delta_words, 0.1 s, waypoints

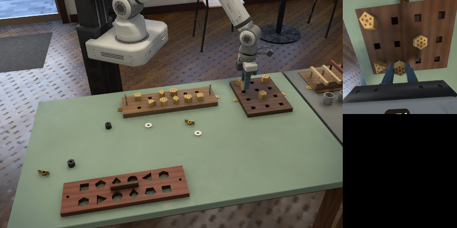R 284 801 1212, 0 100 0, 15 0 -99, 29. Base. Camera 1642, -3 62 79, 100 4 0

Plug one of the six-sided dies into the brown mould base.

R left 5 up 41 cw 13 close 10 B501500500
